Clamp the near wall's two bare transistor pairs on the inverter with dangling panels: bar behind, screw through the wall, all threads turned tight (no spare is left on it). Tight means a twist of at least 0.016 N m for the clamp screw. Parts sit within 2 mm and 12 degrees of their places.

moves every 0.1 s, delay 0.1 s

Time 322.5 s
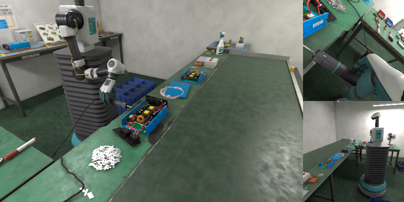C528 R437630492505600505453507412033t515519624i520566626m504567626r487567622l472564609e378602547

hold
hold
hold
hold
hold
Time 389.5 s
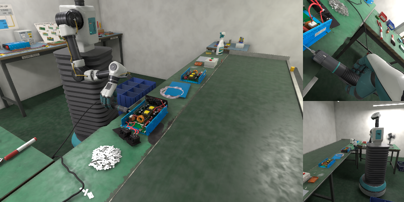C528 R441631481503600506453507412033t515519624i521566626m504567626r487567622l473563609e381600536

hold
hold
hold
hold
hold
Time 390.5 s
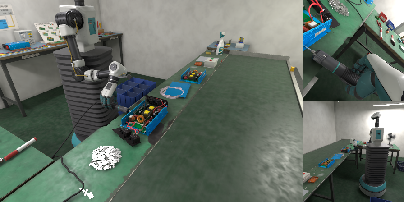C528 R441631481503600506453506412033t515519624i521566626m504567626r487567622l472563609e381600536

hold
hold
hold
hold
hold
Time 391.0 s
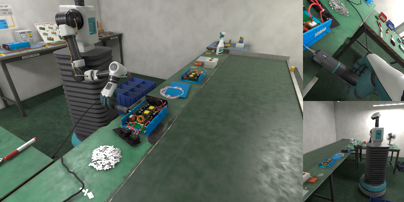C528 R441631481503600506453506412033t515519624i521566626m504567626r487567622l472563609e381600536

hold
hold
hold
hold
hold
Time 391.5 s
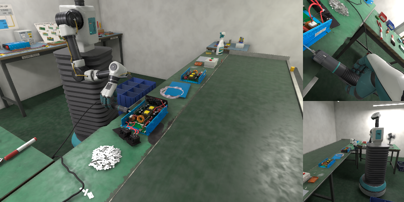C528 R441631481503600506453506412033t515519624i521566626m504567626r487567622l472563609e381600536

hold
hold
R498497502
R496497503
R494497504
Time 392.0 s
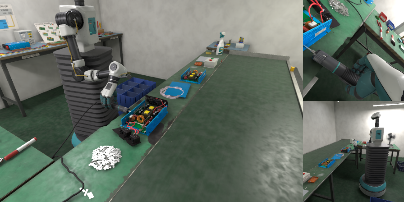C528 R441631481503600506453506412033t515519624i521566626m504567626r487567622l473563609e381600536

R492496505
R490494506t500531491m500493498l500499500
R489492507500499500500
R491492504500493500500
R495492500500487500500
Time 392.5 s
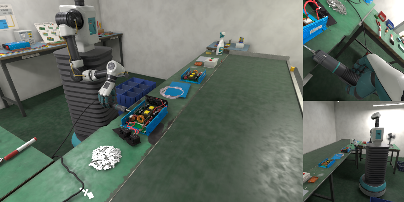C528 R437630483503600506453507412033t515519624i521566626m504567626r487567622l472564609e377601537

R498492496499483500500
R500491493499482499500
R501492492499482499500
R502491491499482500500
R503492491499482500500
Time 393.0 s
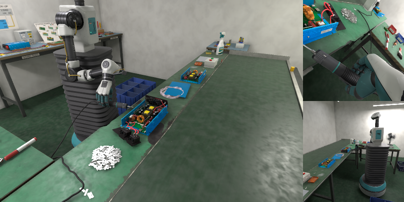C528 R436628481502600506479506402033t515519624i521566626m504567626r487567622l472564609e369601534

R504491489499482499500
R504492488499483499500
R505491488499483499500
R504492489499482499500
R503492489499482499500
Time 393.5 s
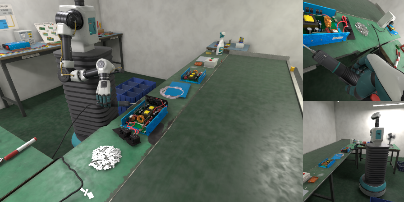C528 R438625475501600505510505401033t515519624i521567626m504567626r487567622l472564609e362598525

R502494488499482500500
R502495488499482500500
R503496487499482499500
R503497487499482499500
R503497487499482499500
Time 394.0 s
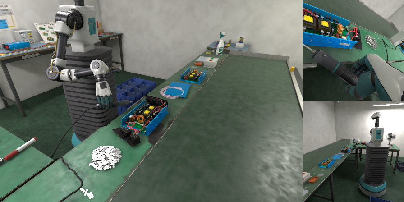C528 R439624468500600504540503409033t515519624i521567626m504567626r487567622l472564609e353591512

R502497487499482499500
R503496487499482499500
R503497486499483499500
R503497486499483499500
R503497486499482499500
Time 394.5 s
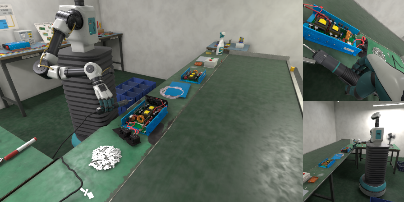C528 R441624461500600502567502425033t515519624i521567626m504567626r487567622l472564609e345579498

R503497485499481500500
R503497486499483500500
R502497491499489499500
hold
hold
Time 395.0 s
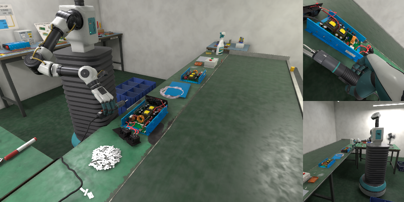C528 R442624454500600501585500447033t515519624i521567626m504567626r487567622l472564609e344568489

hold
hold
hold
hold
hold
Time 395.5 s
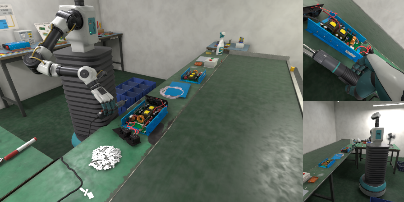C528 R442624454500600501585500447033t515519624i521567626m504567626r487567622l472564609e343567488

hold
hold
hold
hold
hold
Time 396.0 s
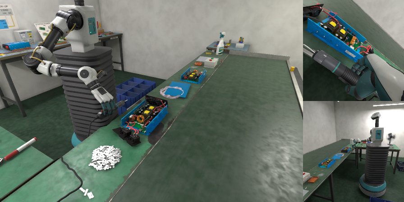C528 R442624454500600501585500447033t515519624i521567626m504567626r487567622l472564609e343567488

Rt498531491
hold
hold
hold
hold
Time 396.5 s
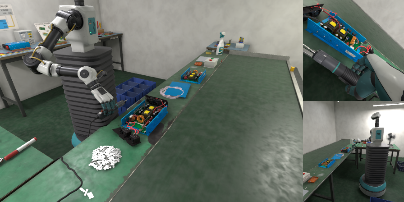C528 R442624454500600501585500447033t515519624i521566626m504567626r487567622l472564609e343567488

hold
hold
hold
hold
hold
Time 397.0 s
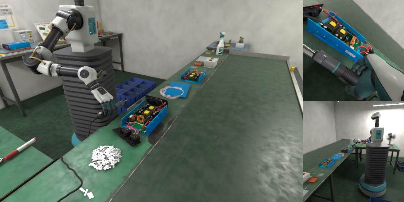C528 R442624454500600501585500447033t515519624i521566626m504567626r487567622l472564609e343567488

hold
hold
R498496488500498500500
R497496476500497500500
R495496468499496501500
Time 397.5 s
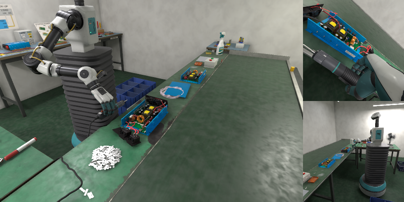C528 R442624453501600501585500448033t515519624i521567626m504567626r487567622l472564609e343566488

R495496468499496500500
R494495466499497500500
R493496462500498500500
R492497461500498500500
R491497462500497500500
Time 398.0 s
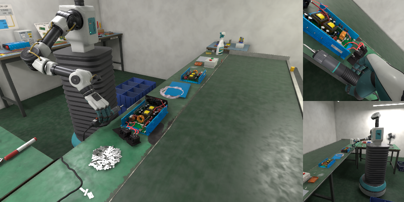C528 R439624435500600500588500453033t515519624i521567626m504567626r487567622l472563609e347560482

R491498467
R490498473
R490499477499500499500
R489498477
R489499477
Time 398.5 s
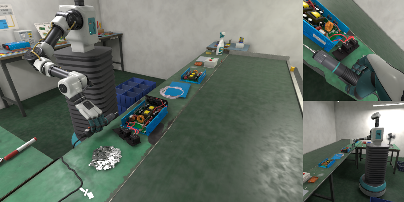C528 R435624418500600500589500455033t515519624i521567626m504567626r487566622l472563609e353560480

R490499478
R492500483
R493501487
R493503490
R493504491
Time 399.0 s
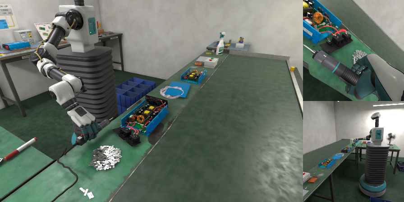C528 R431626408500600500589500455033t515519624i521567626m504567626r487566622l473563609e360561480

R495504495
R498504499
hold
hold
hold
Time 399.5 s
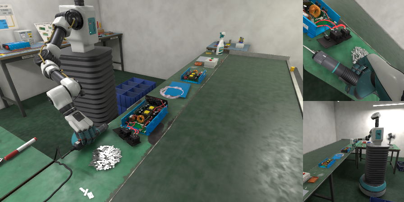C528 R429630405500600500589500455033t515519624i521567626m504567626r487566622l473564609e364563480

R499497502
Rm501492497l500499500
hold
hold
hold
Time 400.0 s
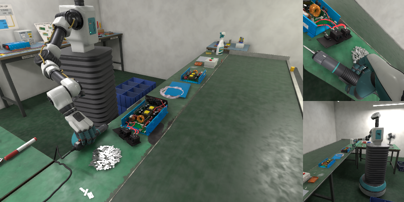C528 R429630405500600500589500455033t515519624i521567626m504567626r487567622l473564609e364563481

hold
hold
hold
hold
hold
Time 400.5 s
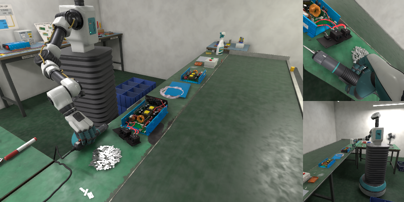C528 R429630405500600500589500455033t515519624i521567626m505567626r487567622l473564609e364563481

hold
hold
hold
hold
hold
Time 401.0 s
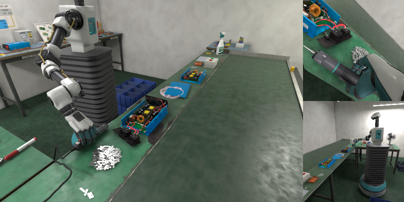C528 R429630405500600500589500455033t515519624i521567626m505567626r487567622l473564609e364563481

hold
hold
hold
hold
hold
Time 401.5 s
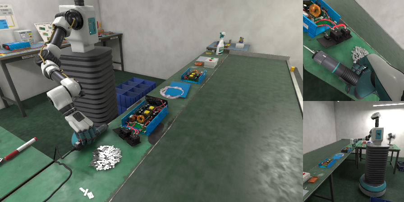C528 R429630405500600500589500455033t515519624i521567626m505567626r487567622l473564609e364563481

hold
hold
hold
hold
hold
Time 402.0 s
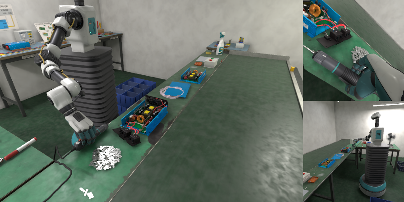C528 R429630405500600500589500455033t515519624i521567626m505567626r487567622l473564609e364563481

hold
hold
hold
hold
hold
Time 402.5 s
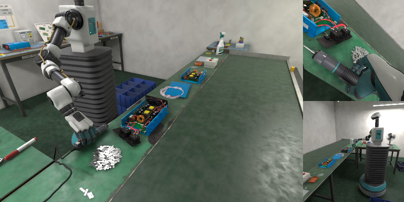C528 R429630405500600500589500455033t515519624i521567626m505567626r487567622l473564609e364563481

hold
hold
Rt499531491m500492497r501495498l499499500
hold
hold
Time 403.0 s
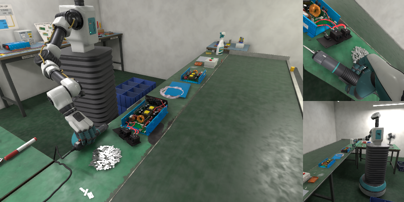C528 R429630405500600500589500455033t515519624i521567626m504567626r488567621l473564609e364563481

hold
R500497503
R501498503
R501499504
R501499504501499500500
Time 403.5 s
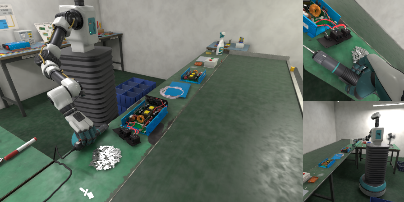C528 R430630405500600500589500455033t515519624i521567626m504567626r488567621l472564609e364563481

R501499504
R501499504
R500500504500500499500r500496499
R499500503
R499500503
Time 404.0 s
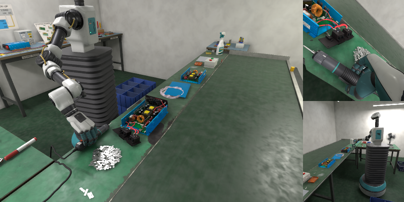C528 R430631406500600500590500456033t515519624i521567626m504567626r488567621l472564609e365564481

R499500502
R499500502
R499501503
R499496502
R499496502
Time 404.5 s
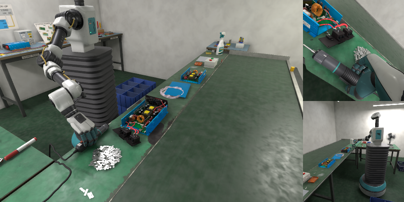C528 R430632406501600500590499456033t515519624i521567626m504567626r488567621l472564609e366564481

hold
hold
hold
hold
hold
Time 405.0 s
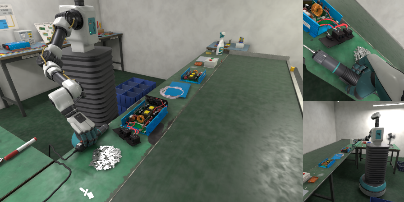C528 R430632406501600500590500456033t515519624i521567626m504567626r488567621l472564609e366564481

hold
Rl501498500
hold
hold
hold
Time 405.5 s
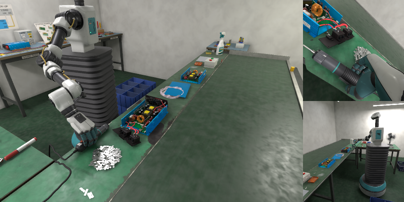C528 R430632406501600500590500456033t515519624i521567626m504567626r488567621l473564609e366564481

hold
hold
R499498502t499522495i499489497m500494498r501497499l500499500
Rt500507499i500497499m500498499r500499500
Rt500499500i500501500m500501500r500501500l500501500
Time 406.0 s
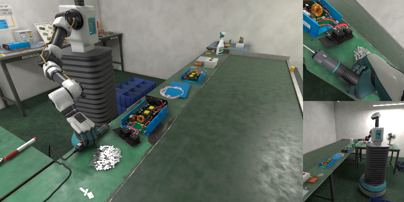C528 R430632406501600500590500456033t515519624i521567626m504567626r488567621l473564609e366564481

Rt500497500i500503500m500503500r500503500l500504500
Rt500497500i500506500m500506500r500506500l500507500
Rt500493499i500513499m500513499r500512500l500517499
Rt500496499i500510499m500509499r500509500l500513500
Rt500501500i500505500l500508500
